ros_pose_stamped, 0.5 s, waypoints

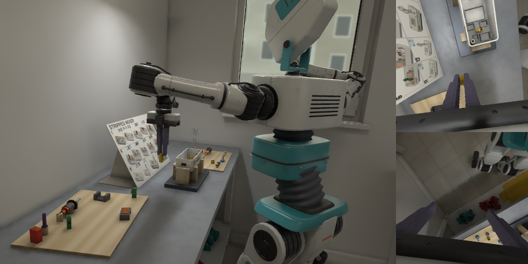R 319 -320 309, 0 0 -100, 0 100 0, 128. L 426 323 169, -1 0 -100, -81 -58 0, 11. Base. Camera -560 860 486, 79 -57 -20, -58 -82 6
right_pose: {position: {x: 0.3193, y: -0.3201, z: 0.3087}, orientation: {x: -0.001, y: -1.000, z: 0.000, w: 0.000}}
right_gripper: {position: 0.1280}
left_pose: {position: {x: 0.4257, y: 0.3231, z: 0.1688}, orientation: {x: -0.890, y: 0.456, z: 0.004, w: 0.000}}
left_gripper: {position: 0.0110}
base: {forward: 0.0000, left: 0.0000, turn_left: 0.000}

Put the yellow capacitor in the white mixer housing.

right_pose: {position: {x: 0.3193, y: -0.3201, z: 0.3086}, orientation: {x: -0.001, y: -1.000, z: 0.000, w: 0.000}}
left_pose: {position: {x: 0.4518, y: 0.2102, z: 0.1902}, orientation: {x: -0.908, y: 0.418, z: 0.001, w: 0.000}}
left_gripper: {position: 0.0000}
